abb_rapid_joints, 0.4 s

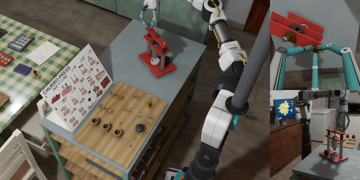R joints 108 54 -109 45 -80 94 -155, 624 -530 267, 0 0 -100, 82 -57 0, 12, tips 0 -11 198, 11 7 199, -11 7 199. Torso joints 459. Base. Camera -22 767 1461, 31 -54 -78, -87 -50 0
MoveAbsJ [107.6,53.8,-108.9,45.1,-79.9,93.6,-155.3], vmax, fine, tool0;
g_MoveTo 12.2;
Set_thumb [0.0,-11.2,198.2];
Set_index [11.5,6.8,199.2];
Set_middle [-11.0,6.8,199.2];
Set_torso [459.0];
Set_base [0.0,0.0,0.0];

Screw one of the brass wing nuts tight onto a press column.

MoveAbsJ [106.8,53.3,-108.9,44.1,-79.7,93.2,-153.8], vmax, fine, tool0;
g_MoveTo 0.6;
Set_thumb [1.0,-4.0,196.0];
Set_index [-5.1,0.0,193.0];
Set_middle [6.2,-1.3,192.3];
Set_base [0.0,0.1,0.0];
